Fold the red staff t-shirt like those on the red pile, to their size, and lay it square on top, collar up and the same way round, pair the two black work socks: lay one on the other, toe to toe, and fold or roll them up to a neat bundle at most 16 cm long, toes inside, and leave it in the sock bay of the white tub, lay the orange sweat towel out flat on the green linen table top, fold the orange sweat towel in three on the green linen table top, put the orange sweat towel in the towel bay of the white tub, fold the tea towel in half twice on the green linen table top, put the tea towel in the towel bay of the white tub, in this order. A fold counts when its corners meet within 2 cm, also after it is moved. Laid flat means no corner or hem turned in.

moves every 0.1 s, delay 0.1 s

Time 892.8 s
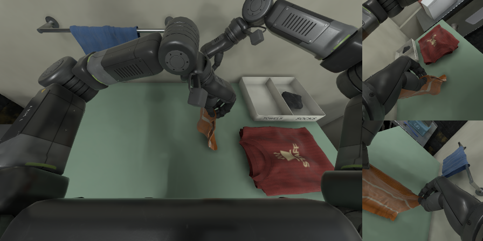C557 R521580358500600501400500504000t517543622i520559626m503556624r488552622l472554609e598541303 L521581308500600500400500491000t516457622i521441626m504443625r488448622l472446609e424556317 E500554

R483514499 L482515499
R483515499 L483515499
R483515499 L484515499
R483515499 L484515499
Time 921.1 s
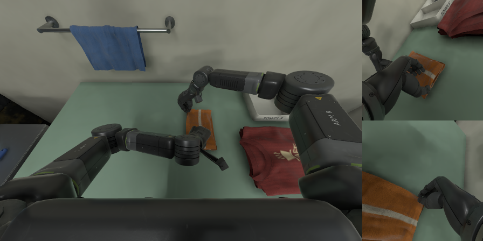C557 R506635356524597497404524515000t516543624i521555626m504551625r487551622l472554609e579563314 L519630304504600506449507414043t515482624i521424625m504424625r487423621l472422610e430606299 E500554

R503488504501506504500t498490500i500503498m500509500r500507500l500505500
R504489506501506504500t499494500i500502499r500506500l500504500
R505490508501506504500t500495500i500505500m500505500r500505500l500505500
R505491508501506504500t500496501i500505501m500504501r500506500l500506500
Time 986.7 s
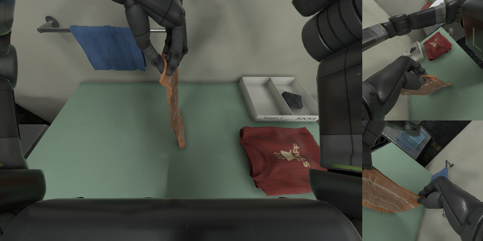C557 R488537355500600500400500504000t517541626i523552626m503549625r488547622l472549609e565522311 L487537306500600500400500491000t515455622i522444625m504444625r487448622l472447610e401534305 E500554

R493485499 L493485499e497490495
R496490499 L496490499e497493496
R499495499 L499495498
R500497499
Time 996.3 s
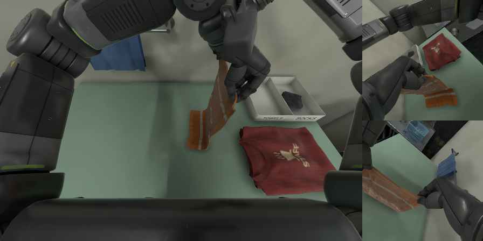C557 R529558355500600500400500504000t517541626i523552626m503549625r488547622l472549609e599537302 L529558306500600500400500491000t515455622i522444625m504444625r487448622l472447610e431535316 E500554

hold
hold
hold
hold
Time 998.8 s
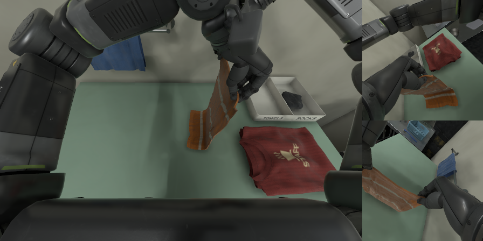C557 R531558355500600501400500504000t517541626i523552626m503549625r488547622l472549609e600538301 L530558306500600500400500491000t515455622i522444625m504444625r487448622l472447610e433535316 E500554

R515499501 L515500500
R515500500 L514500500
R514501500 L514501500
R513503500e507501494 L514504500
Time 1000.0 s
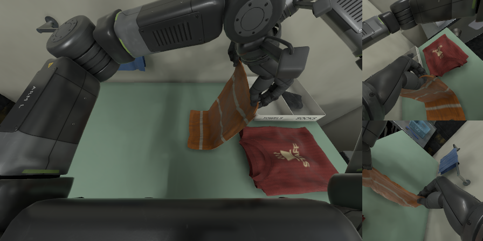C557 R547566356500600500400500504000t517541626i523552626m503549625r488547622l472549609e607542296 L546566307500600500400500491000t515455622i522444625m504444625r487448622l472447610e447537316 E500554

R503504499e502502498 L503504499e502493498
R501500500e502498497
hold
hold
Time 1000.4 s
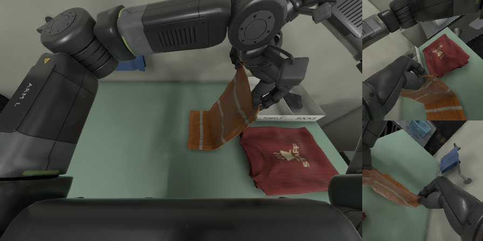C557 R549568356500600500400500504000t517541626i523552626m503549625r488547622l472549609e609543295 L548568307500600500400500491000t515455622i522444625m504444625r487448622l472447610e448534316 E500554

hold
hold
L499499498
hold
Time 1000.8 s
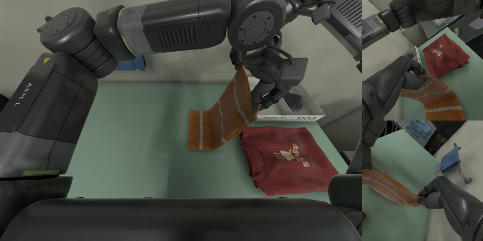C557 R549568356500600501400500504000t517541626i523552626m503549625r488547622l472549609e609543295 L548568307500600500400500491000t515455622i522444625m504444625r487448622l472447610e448534316 E500554

hold
hold
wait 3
R498501499 L497500498
R498503498 L494501498
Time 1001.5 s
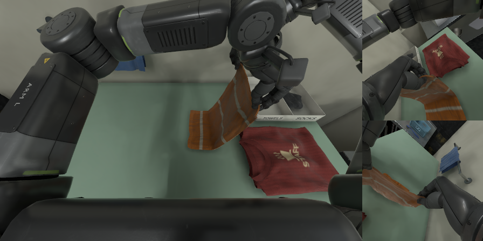C557 R549568356500600500400500504000t517541626i523552626m503549625r488547622l472549609e609543295 L548568307500600500400500491000t515455622i522444625m504444625r487448622l472447610e448534316 E500554

R497508498 L489504498
R495512498 L486506498
R491514498 L483509499
R489514499 L482510499
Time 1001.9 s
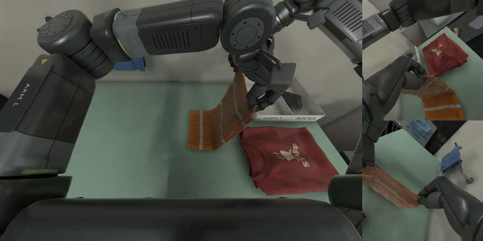C557 R548571356500600500400500504000t517541626i523552626m503549625r488547622l472549609e609545295 L545570307500600500400500491000t515455622i522444625m504444625r487448622l472447610e444535316 E500554

R486513500 L482511499
R484512500 L483512499
R483511500 L483513499
R483511500 L483513500
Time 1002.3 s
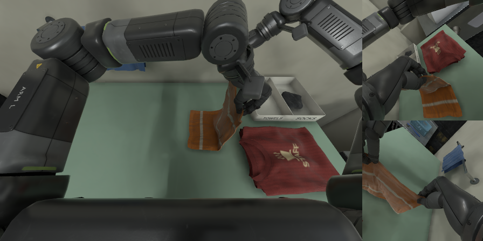C557 R544576356500600500400500504000t517541626i523552626m503549625r488547622l472549609e608547296 L540574307500600500400500491000t515455622i522444625m504444625r487448622l472447610e438538317 E500554

R484512500 L484513500
R484512500 L484513500
R484512500 L483513499
R484511501 L483512500
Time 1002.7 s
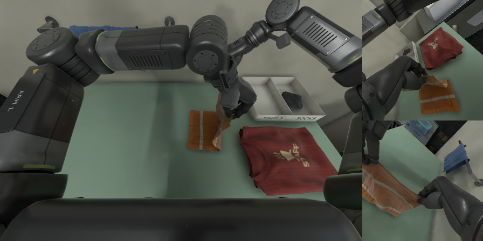C557 R538582356500600500400500504000t517541626i523552626m503549625r488547622l472549609e606549298 L533580307500600500400500491000t515455622i522444625m504444625r487448622l472447610e432542317 E500554

R484511501e494501505 L483512500
R484512500 L483512500
R484511500 L483513500
R484512500 L483513499
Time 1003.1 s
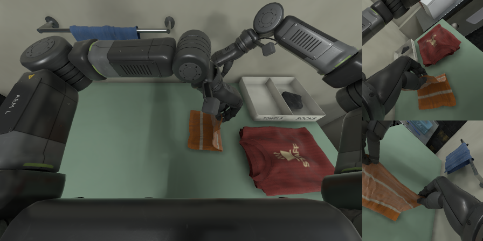C557 R533586357500600500400500504000t517541626i523552626m503549625r488547622l472549609e604550300 L528585308500600500400500491000t515455622i522444625m504444625r487448622l472447610e426546317 E500554

R484512500 L483513499
R485512500 L483513500
R485511500 L483512500
R485511500 L484512499e484506496
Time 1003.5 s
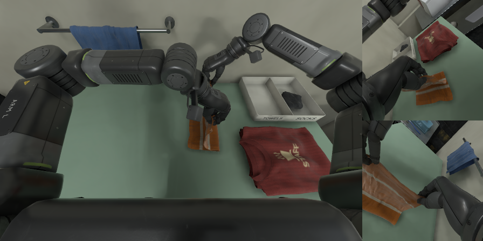C557 R526592357500600500400500504000t517541626i523552626m503549625r488547622l472549609e601553302 L521591308500600500400500491000t515455622i522444625m504444625r487448622l472447610e419550316 E500554

R485511500 L484512499e484504495
R486510500 L486511499
R490507500 L489507499
R494505500 L493505499
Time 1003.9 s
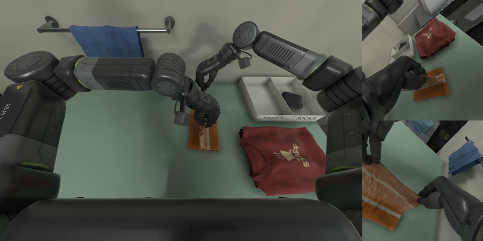C557 R521596357500600500400500504000t517541626i523552626m503549625r488547622l472549609e598554304 L515596309500600500400500491000t515455622i522444625m504444625r487448622l472447610e413552314 E500554

R497501500
hold
hold
hold
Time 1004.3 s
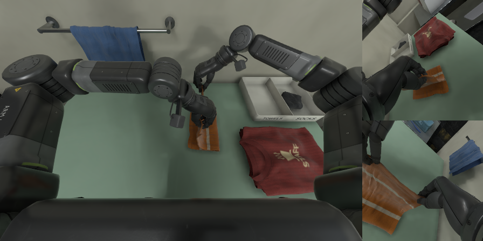C557 R519598357500600500400500504000t517541626i523552626m503549625r488547622l472549609e598555305 L514597309500600500400500491000t515455622i522444625m504444625r487448622l472447610e412553313 E500554

hold
hold
hold
hold
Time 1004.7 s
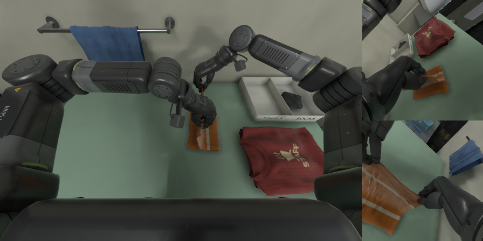C557 R519598357500600500400500504000t517541626i523552626m503549625r488547622l472549609e598555305 L514597309500600500400500491000t515455622i522444625m504444625r487448622l472447610e412553313 E500554

hold
hold
hold
hold
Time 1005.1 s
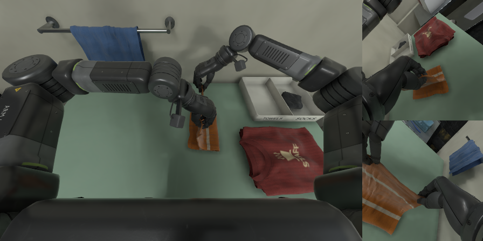C557 R519598357500600500400500504000t517541626i523552626m503549625r488547622l472549609e598555305 L514597309500600500400500491000t515455622i522444625m504444625r487448622l472447610e412553313 E500554

hold
R501497499 L500497498
R503494499 L502494498
R507489499 L506488498
R510485498 L509484498
R513483498 L511480498
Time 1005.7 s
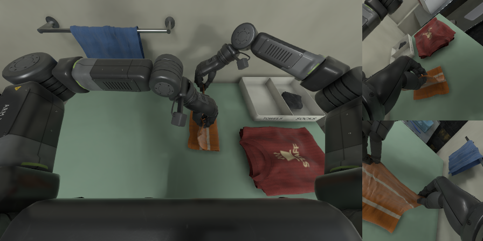C557 R521596357500600500400500504000t517541626i523552626m503549625r488547622l472549609e598555304 L515595309500600500400500491000t515455622i522444625m504444625r487448622l472447610e413552314 E500554

R514481498 L512479497
R514480499 L513479497
R515480499 L513479498
R515481498e508490493 L514479497
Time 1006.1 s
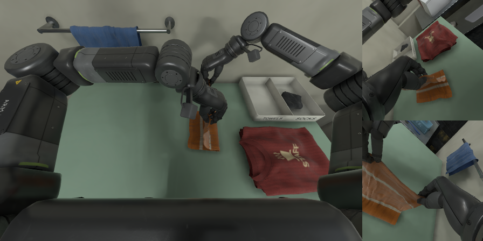C557 R526590357500600501400500504000t517541626i523552626m503549625r488547622l472549609e601553302 L520588308500600500400500491000t515455622i522444625m504444625r487448622l472446610e417548315 E500554

R516480498 L514479497
R517479498 L515479497
R519479498 L516479497
R520477498 L519477497
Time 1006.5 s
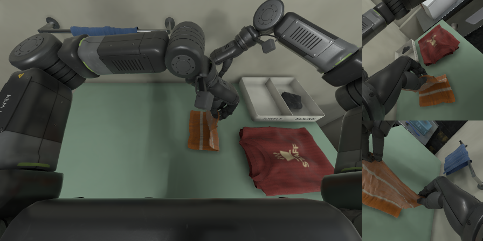C557 R532583357500600501400500504000t517541626i523552626m503549625r488547622l472549609e604550300 L525581308500600500400500491000t515455622i522444625m504444625r487448622l472446610e423544316 E500554

R520477498 L520476497
R519479498 L520477497
R516482498 L518480497
R510487499 L514484497
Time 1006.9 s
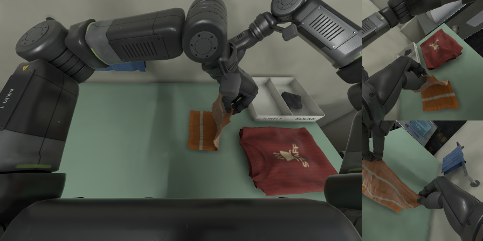C557 R540576356499600501400499504000t517541626i523552626m503549625r488547622l472549609e606547298 L533573308500600500400500491000t515455622i522444625m504444625r487448622l472446610e431539317 E500554

R504493499 L508490497
R495502499 L499498498
R488510500 L491506499
R482516500 L483514499
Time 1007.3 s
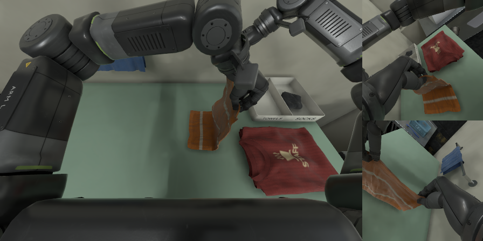C557 R540574356500600501400499504000t517541626i523552626m503549625r488547622l472549609e606546297 L535570308500600500400500491000t515455622i522444625m504444625r487448622l472446610e435537317 E500554

R480518500e495505505 L480518499e480509500
R481517500 L479518499
R483516500 L481516499
R484514500 L482515499
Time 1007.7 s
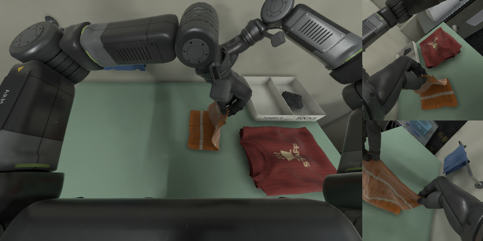C557 R534581356500600500400500504000t517541626i523552626m503549625r488547622l472549609e605548299 L529576307500600500400500491000t515455622i522444625m504444625r487448622l472446610e429539316 E500554

R483515500 L483516499
R483515501 L482516500
R483515501 L482516500
R483515501 L482516500
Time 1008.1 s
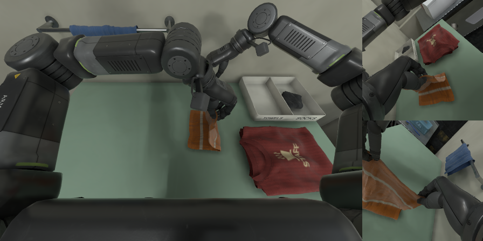C557 R528587356500600500400500504000t517541626i523552626m503549625r488547622l472549609e602550301 L522583308500600500400500491000t515455622i522444625m504444625r487448622l472446610e422544316 E500554

R483515500 L482516500
R484514500 L484515500
R486512501 L485513499
R489510500 L489510499
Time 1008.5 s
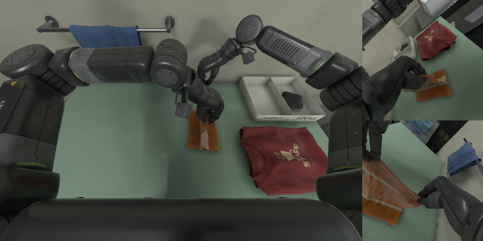C557 R522593357500600500400500504000t517541626i523552626m503549625r488547622l472549609e599553304 L516589308500600500400500491000t515455622i522444625m504444625r487448622l472446610e415548314 E500554

R493506500e497500502 L492506499
L496503499
R499499500
hold
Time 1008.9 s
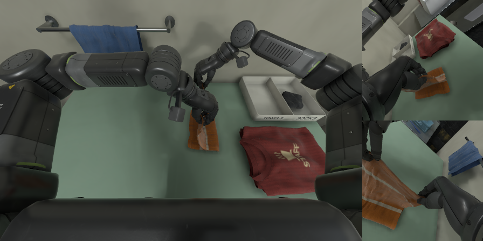C557 R519595357500600500400500504000t517541626i523552626m503549625r488547622l472549609e598553305 L514591309500600500400500491000t515455622i522444625m504444625r487448622l472446610e412550313 E500554

hold
hold
hold
hold
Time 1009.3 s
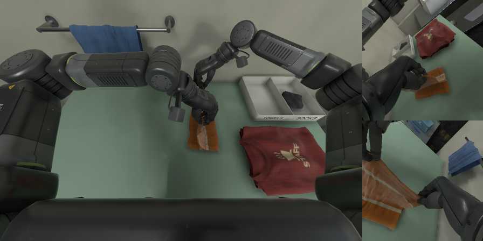C557 R519595357500600500400500504000t517541626i523552626m503549625r488547622l472549609e598553305 L514591309500600500400500491000t515455622i522444625m504444625r487448622l472446610e412550313 E500554

hold
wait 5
R501496499 L501497498
R503494499 L503495498
R507489499 L507490498
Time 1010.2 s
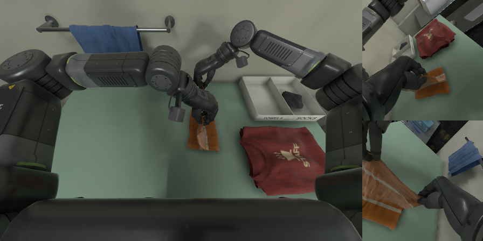C557 R519595357500600500400500504000t517541626i523552626m503549625r488547622l472549609e598553305 L514591309500600500400500491000t515455622i522444625m504444625r487448622l472446610e412550313 E500554

R510486499 L511487498
R513482498 L514484498e515488504
R515481498 L515483497e516487504
R515480498 L515481497e516485503
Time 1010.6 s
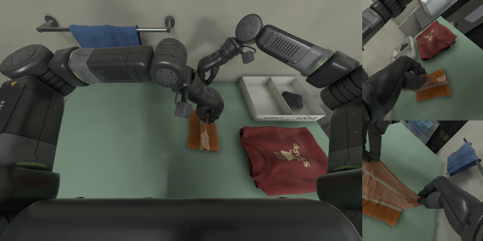C557 R523591357500600500400500504000t517541626i523552626m503549625r488547622l472549609e599552303 L517588308500600500400500491000t515455622i522444625m504444625r487448622l472446610e416548314 E500554

R515480498 L514481497
R515480499 L514481498
R516481498 L514482498
R515480498 L514481498
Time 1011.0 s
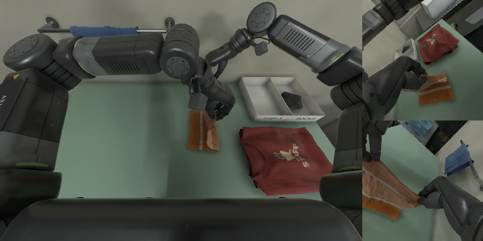C557 R528585357500600501400500504000t517541626i523552626m503549625r488547622l472549609e602550301 L523582308500600500400500491000t515455622i522444625m504444625r487448622l472446610e422544316 E500554

R516479498 L514479498
R516478498 L514478497
R516477498 L513477497
R515478498 L513478497
